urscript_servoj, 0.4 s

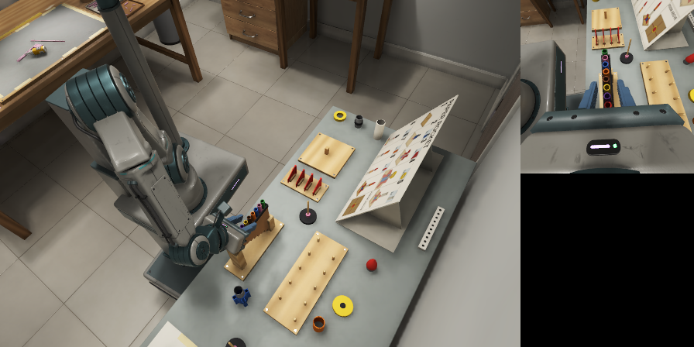R joints 52 13 17 142 43 61 27, 323 -18 937, 8 74 -67, 99 -11 1, 36. Torso joints 475. Base. Camera 657 -331 1785, -36 45 -81, 86 50 -11
servoj([0.9089, 0.2324, 0.2895, 2.4760, 0.7577, 1.0638, 0.4693])
rq_move(172)
set_torso([0.475])
set_base([0.000, 0.000, 0.0000])

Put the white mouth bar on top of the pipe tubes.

servoj([0.8830, 0.1347, 0.2901, 2.3214, 0.7270, 1.2514, 0.6480])
rq_move(140)
set_base([0.000, 0.000, -0.0001])
